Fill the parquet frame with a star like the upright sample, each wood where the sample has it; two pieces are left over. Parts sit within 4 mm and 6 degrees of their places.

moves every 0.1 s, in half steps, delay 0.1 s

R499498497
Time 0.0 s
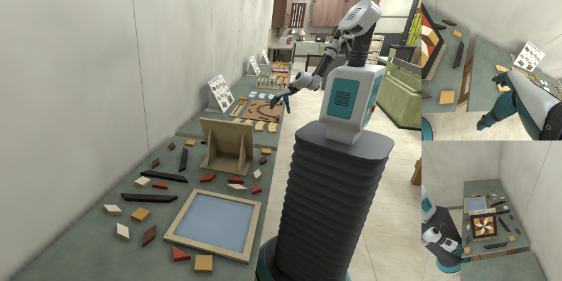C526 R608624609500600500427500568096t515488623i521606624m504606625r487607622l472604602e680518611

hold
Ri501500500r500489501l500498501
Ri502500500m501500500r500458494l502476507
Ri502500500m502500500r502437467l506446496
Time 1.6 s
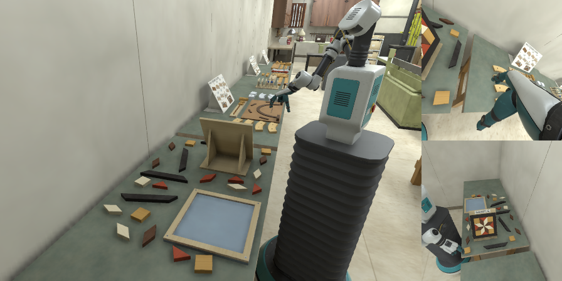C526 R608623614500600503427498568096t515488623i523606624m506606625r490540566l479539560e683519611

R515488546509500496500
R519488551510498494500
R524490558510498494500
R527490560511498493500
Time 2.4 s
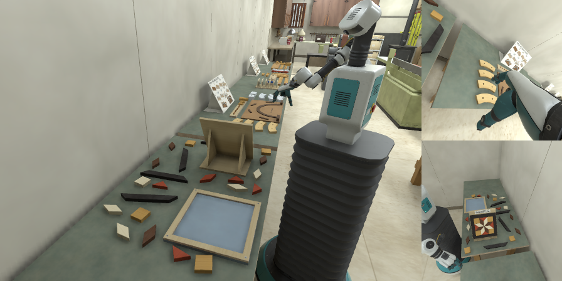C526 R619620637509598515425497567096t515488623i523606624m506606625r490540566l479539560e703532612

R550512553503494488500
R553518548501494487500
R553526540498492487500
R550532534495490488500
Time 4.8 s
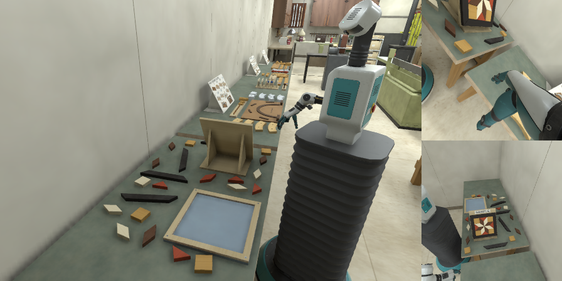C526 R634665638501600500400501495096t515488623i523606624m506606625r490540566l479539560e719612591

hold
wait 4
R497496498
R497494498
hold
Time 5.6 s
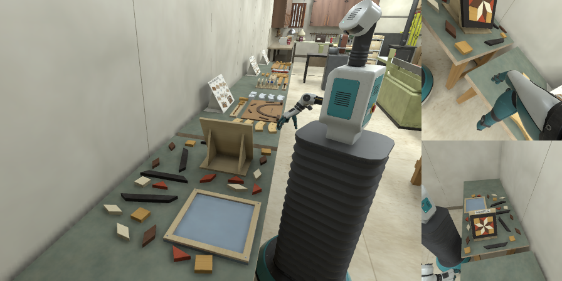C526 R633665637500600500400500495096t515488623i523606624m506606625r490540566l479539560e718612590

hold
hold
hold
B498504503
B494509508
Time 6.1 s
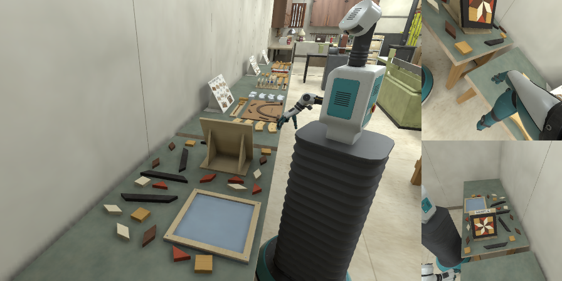C526 R633665637500600500400500495096t515488623i523606624m506606625r490540566l479539560e718612590

B490514513
B487519517
B483525522
B480530527
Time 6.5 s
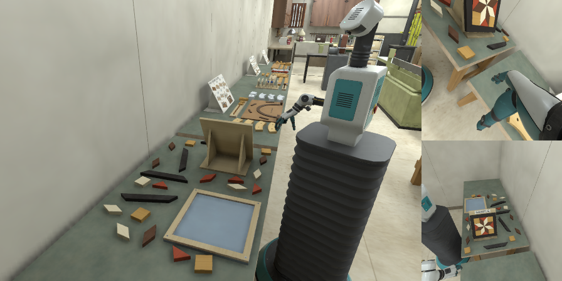C526 R627665631500600500400500491096t515488623i523606624m506606625r490540566l479539560e714612586

B477534531
B474538534
B471541537
B469544540
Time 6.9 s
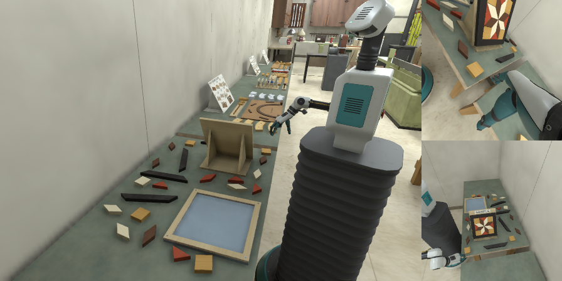C526 R614665612500600500402500482096t515488623i523606624m506606625r490540566l479539560e705612575

B467547543
B465549545
B464551546
B464552546
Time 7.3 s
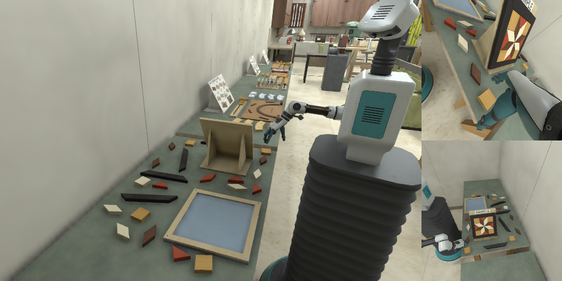C526 R601665587500600500404500472096t515488623i523606624m506606625r490540566l479539560e693612558

B464551546
B464551547
B464550546
R501498498 B465549544
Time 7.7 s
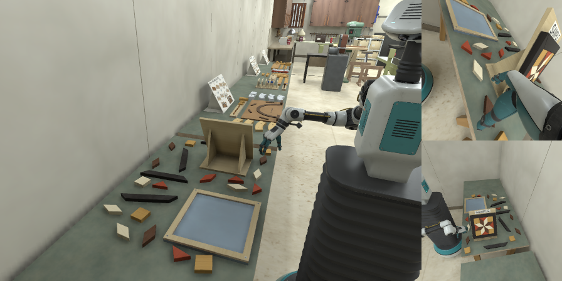C526 R586665549500600500410500457096t515488623i523606624m506606625r490540566l479539560e683612538

B467546542
B469544541
B472541538
B474538534
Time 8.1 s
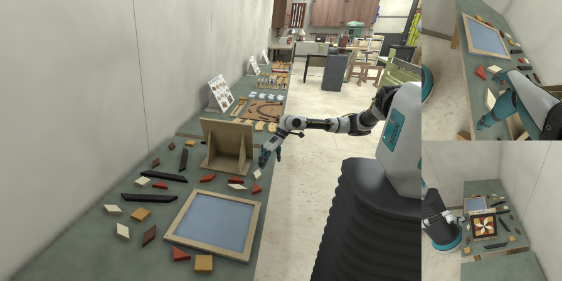C526 R579665517500600500416500446096t515488623i523606624m506606625r490540566l479539560e676612519

B477534530
B480529526
R500498500500498500500 B484524522
B487519517
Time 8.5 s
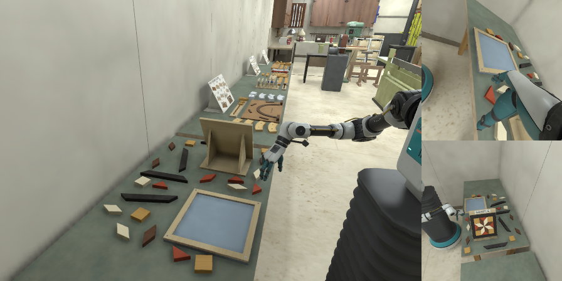C526 R576665493500600500421500439096t515488623i523606624m506606625r490540566l479539560e672612504

B491513512
B495508507
hold
hold
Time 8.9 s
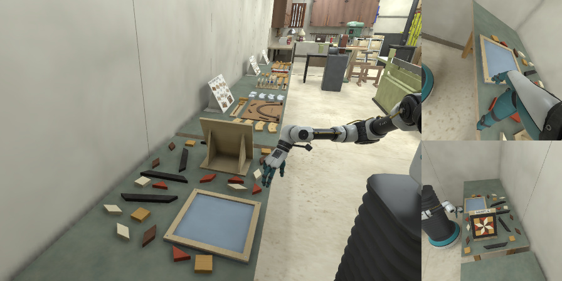C526 R575665484500600500424500435096t515488623i523606624m506606625r490540566l479539560e671612498

hold
hold
hold
R493496500t500502501i500497501m500498500
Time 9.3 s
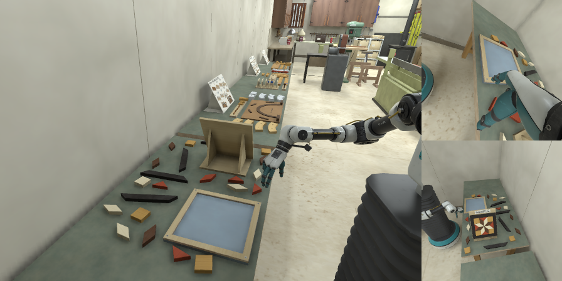C526 R575665484500600500424500435096t515488623i523606624m506606625r490540566l479539560e671612498

R483498506t500512501i500485501m500488500
R469500514500502500500t500511501
R458502520t500513501i501489500m500488500
R446510524502502501500t500512500m500488500
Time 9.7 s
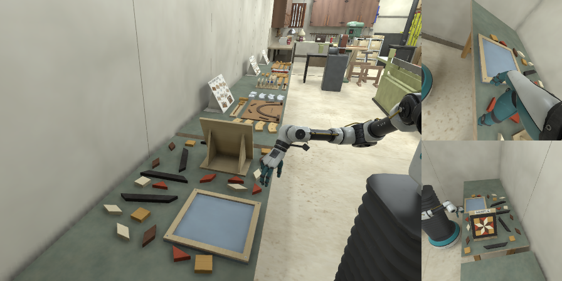C526 R573665485500600500424500435087t515495624i523595626m506599625r490540566l479539560e668615495

R440520527502502501500t500505500i500496500m500495500
R448526521t500504500i500496500m500495500
R461524514500502500500t500503500i500496500m500497500
R480516507t500507500i500499500m500496500r500500499l500500499
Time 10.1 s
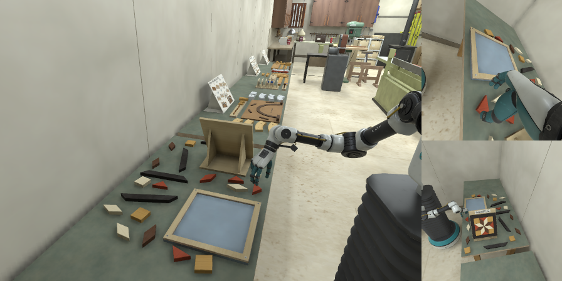C526 R561669490500600500423500436066t515506625i524587626m506587625r490540566l479539560e655623487

Rt500502500i500499500m500499500r500500499
Rt500507500i500495500m500495500r500500499
Rt500498500i500499500m501500500r500500501
R501498498m500501500r500500501l500500501
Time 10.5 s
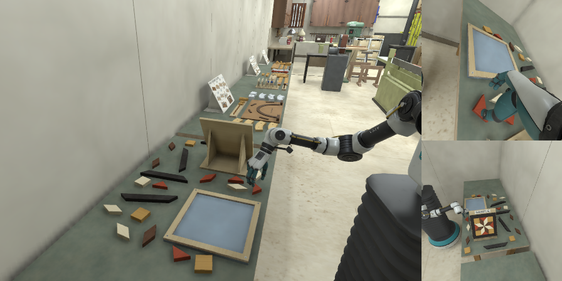C526 R558672491500600500423500437057t515512625i524584626m506583625r490540565l479539559e651625485

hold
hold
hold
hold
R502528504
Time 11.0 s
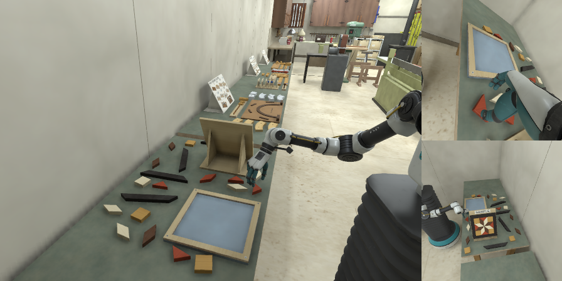C526 R558672491500600500422500437060t515510625i524584626m506584625r490540566l479539560e651625485

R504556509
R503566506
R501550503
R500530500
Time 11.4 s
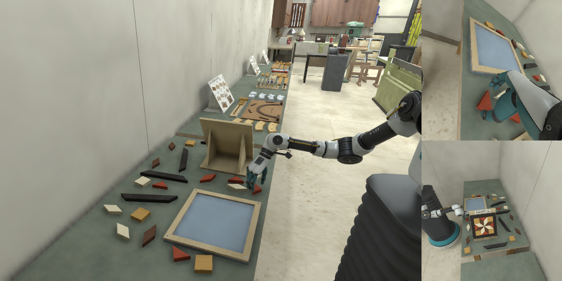C526 R559681493500600499422500437060t515510625i524584626m506584625r490540566l479539560e650627482

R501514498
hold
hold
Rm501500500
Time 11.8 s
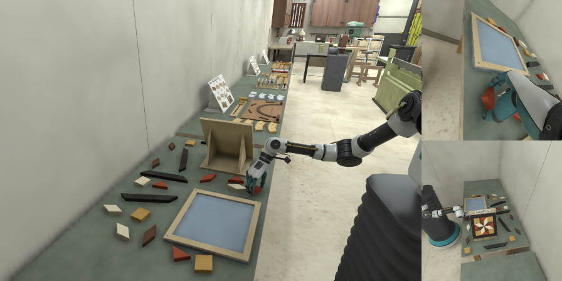C526 R559685493500600500423500437060t515510625i524585626m506584625r490540566l479539560e649628480

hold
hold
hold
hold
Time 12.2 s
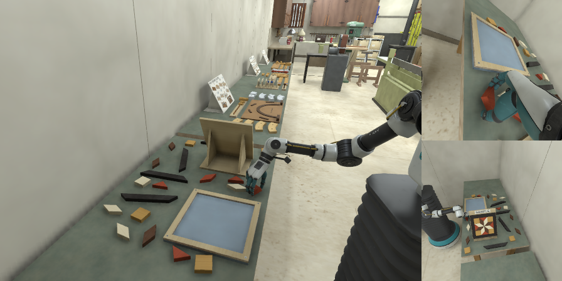C526 R559685493500600500422500437060t515509625i524585626m506585625r490540566l479539560e649628480

hold
Ri499499500
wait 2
R501486498
R501474498
R501458498
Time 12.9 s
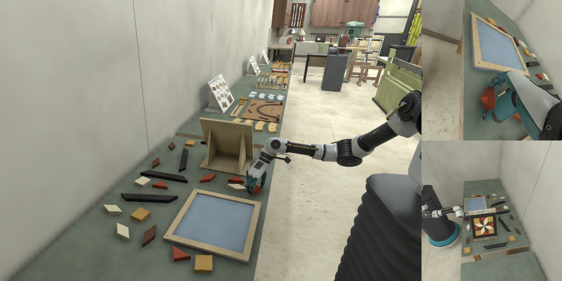C526 R559685493500600500422500437060t515509625i524584626m507584625r490540566l479539560e649628480

R502444497
R502424497
R501410498
R499402497
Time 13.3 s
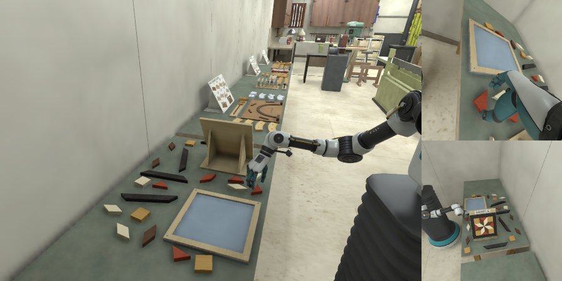C526 R559675493500600500422500437060t515509625i523584626m507584625r490540566l479539560e651625484

R499404497
R499420497
R501440498
R501464498
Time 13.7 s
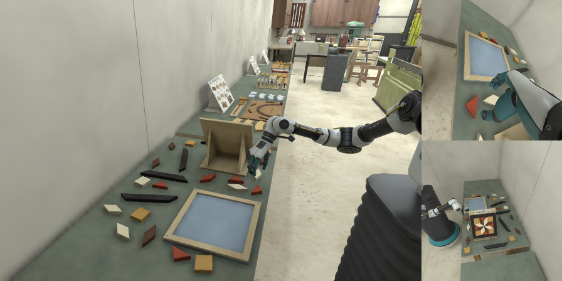C526 R559658493499600500422500437060t515509625i523584626m507584625r490540566l479539560e653618492

R501480498
hold
hold
hold
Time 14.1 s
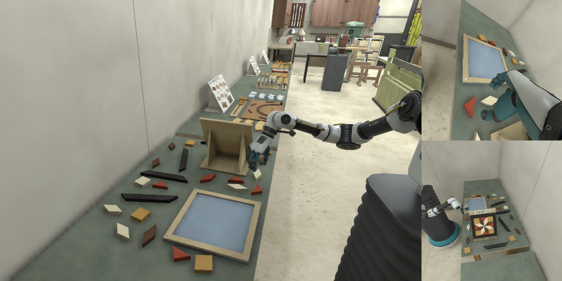C526 R559652493500600500422500437060t515509625i523584626m507584625r490540566l479539560e653616494

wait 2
R500498496501502498500
R500498496501506498500
R501496494500514500500
R502500492500518500500
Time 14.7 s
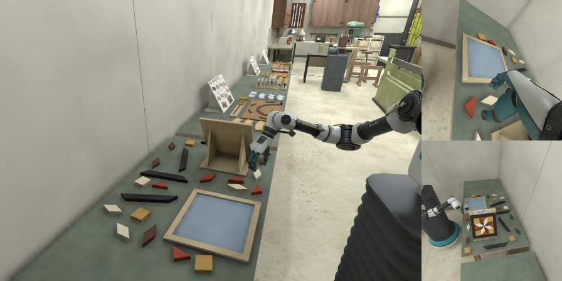C526 R559652493500600500421500439060t515509625i523584626m507584625r490540566l479539560e653616493

R503514490500524500500
R502534489500528500500
R501562491500524500500
R500578493502516501500
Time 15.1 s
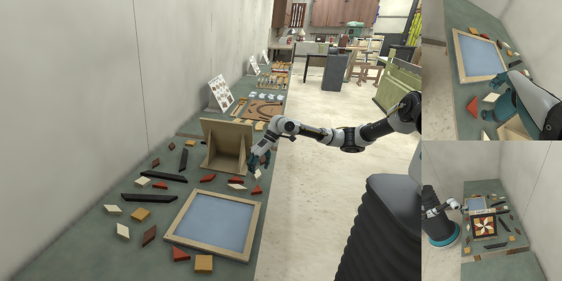C526 R559656492500600500413500451060t515509625i523584626m507584625r490540566l479539560e656619492

R500574496
R502558497502504501500
R501532498
hold
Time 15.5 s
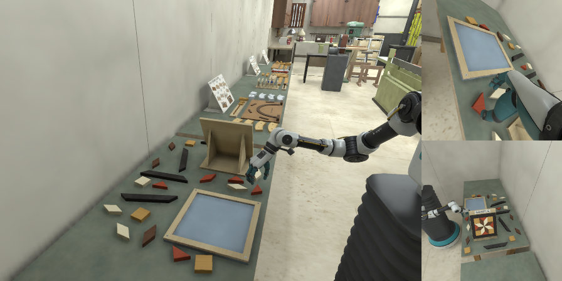C526 R559671491500600500409500458060t515509625i523584626m507584625r490540566l479539560e657626485

R501500498
hold
hold
R499496497
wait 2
R497528498
R495556497498500499500
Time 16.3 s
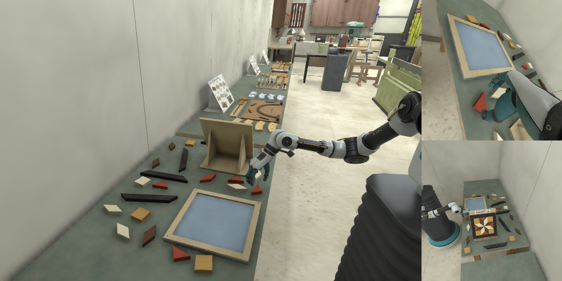C526 R559672491500600500409500458060t515509625i523584626m507584625r490540566l479539560e657627484

R498566496
R499550497
R501530498
R501512498
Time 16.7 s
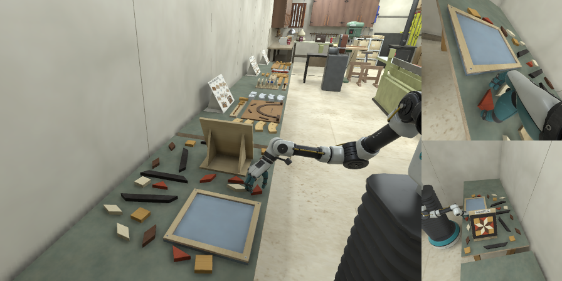C526 R558683491501600499409500458060t515509625i523584626m507584625r490540566l479539560e655630478

hold
R501498498
hold
hold
R499506497
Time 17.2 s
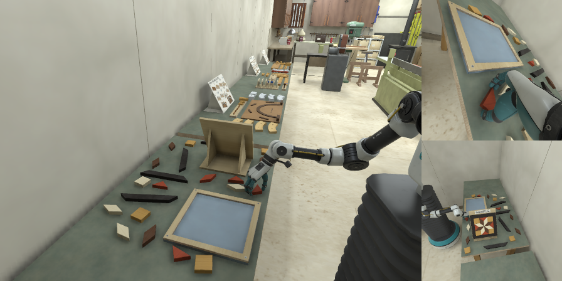C526 R558685491500600499409500458060t515509625i523584626m507584625r490540566l479539560e654631477

R499514497
R501516498
R501510498
R503510499i501501500m499501500
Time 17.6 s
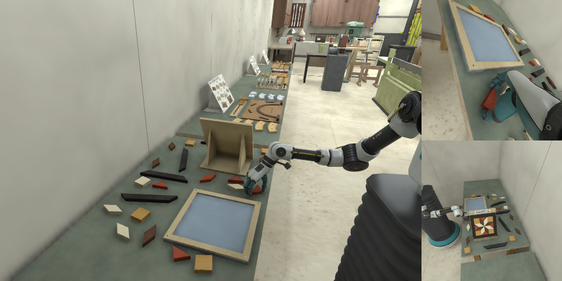C526 R558687491500600500409500458059t515509625i523584626m507584625r490540566l479539560e654631476

hold
hold
R505498499t499511500i500489500m500489501
R507490500t499504500i500498500m500498500r500500499l500500499
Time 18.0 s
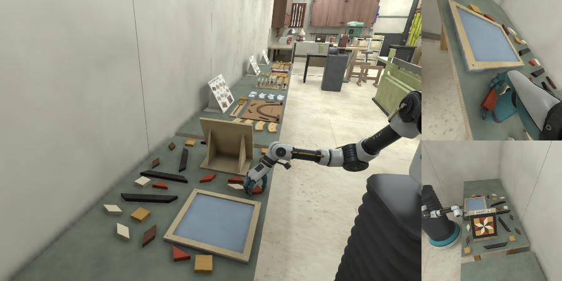C526 R558687491500600500409500458060t516509625i524584625m506584625r490540566l479539560e653631476

R505488499t500509499i499495499m500496499r500500497l500500498
Rt501515498i499493499m500493498l501500497
R501494498t501515498r500500497l501501497
Ri500493499m500492499r500500497
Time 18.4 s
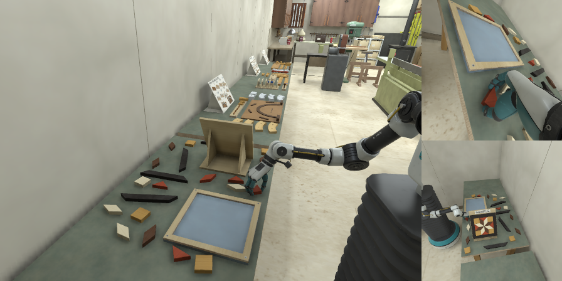C526 R559686491500600499409500458044t515519624i523577625m506578625r490540564l479539558e655631477

Rt500511498i499494500m500490499r500500497l501501498
R501494498t500512497i499494499r500500497l500500498
R501484498r500500497l500500498
R499470497l500500498
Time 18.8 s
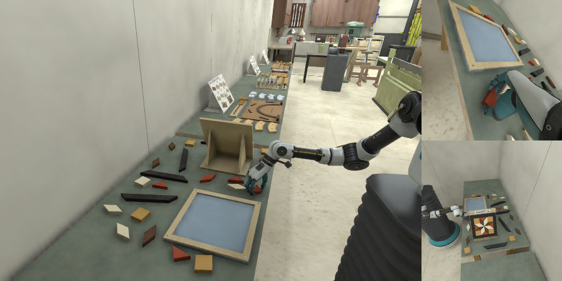C526 R559686491500600499409500458039t515521624i524572625m505576626r490540560l479540555e655631478

R498450496500504500500t501512498r500501497l500501498
R492436490500508500500
R478436482500520500500
R463444476500532500500i499497500r499501499l500501499
